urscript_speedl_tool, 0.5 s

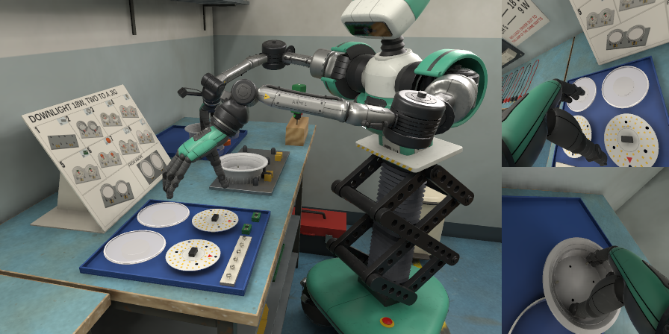R -165 391 1364, 1 100 0, -26 0 97, 83, tips 15 10 126, 21 109 123, 4 106 126, -10 40 66, -21 39 59. L -113 329 737, 0 100 0, 97 0 26, 96, tips 15 12 123, 21 -106 124, 4 -106 125, -13 -107 122, -28 -104 102. Base. Camera 1229, 0 36 93, 100 0 0

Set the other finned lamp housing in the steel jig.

speedl(in_tool([0.000, -0.001, -0.012, 0.00, 0.00, 0.00]), a=5) # right
rq_move(0) # right
set_thumb([0.000, 0.000, 0.000]) # right
set_index([0.000, 0.000, 0.000]) # right
set_middle([0.000, 0.000, 0.000]) # right
set_ring([0.000, 0.000, 0.000]) # right
set_little([0.000, 0.000, 0.000]) # right
speedl(in_tool([0.000, 0.000, 0.000, 0.00, 0.00, 0.00]), a=5) # left
rq_move(0) # left
set_thumb([0.000, 0.000, 0.000]) # left
set_index([0.000, 0.000, 0.000]) # left
set_middle([0.000, 0.000, 0.000]) # left
set_ring([0.000, 0.000, 0.000]) # left
set_little([0.000, 0.000, 0.000]) # left
set_base([0.000, 0.000, 0.000])
